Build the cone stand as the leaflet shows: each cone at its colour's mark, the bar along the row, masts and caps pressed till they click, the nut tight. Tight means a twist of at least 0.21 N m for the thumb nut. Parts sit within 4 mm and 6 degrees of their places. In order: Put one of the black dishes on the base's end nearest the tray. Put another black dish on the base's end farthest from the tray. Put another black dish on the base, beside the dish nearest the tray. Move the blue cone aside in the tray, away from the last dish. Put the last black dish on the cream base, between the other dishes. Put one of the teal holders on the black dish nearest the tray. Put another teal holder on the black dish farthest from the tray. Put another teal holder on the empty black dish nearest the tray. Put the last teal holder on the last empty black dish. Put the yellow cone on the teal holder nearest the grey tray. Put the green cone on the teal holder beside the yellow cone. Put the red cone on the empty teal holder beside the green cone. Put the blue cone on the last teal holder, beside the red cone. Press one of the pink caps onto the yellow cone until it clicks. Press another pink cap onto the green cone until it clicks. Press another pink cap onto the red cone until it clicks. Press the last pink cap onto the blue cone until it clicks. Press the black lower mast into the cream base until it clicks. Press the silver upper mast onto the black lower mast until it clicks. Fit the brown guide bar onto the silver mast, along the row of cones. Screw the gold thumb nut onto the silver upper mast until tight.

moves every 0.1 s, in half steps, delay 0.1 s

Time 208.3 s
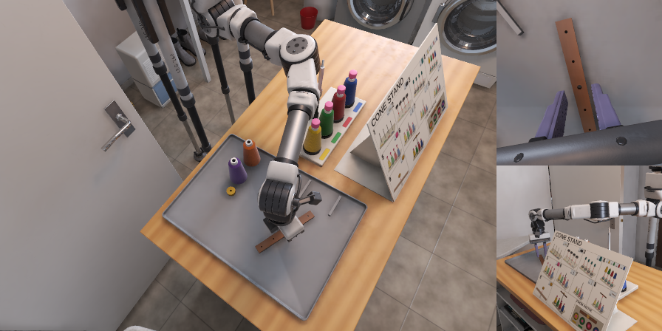C560 R505696311509599505552500415033e520626396

R500518500
R500530500
R500538500
R500532500
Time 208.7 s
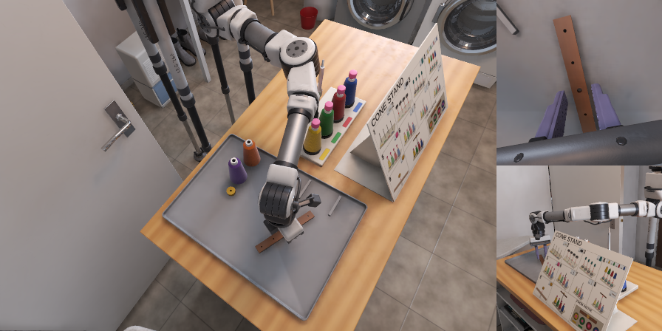C560 R505699311509599505552500415033e520628395

R500522500500500500467
R500510500
R500506500
hold
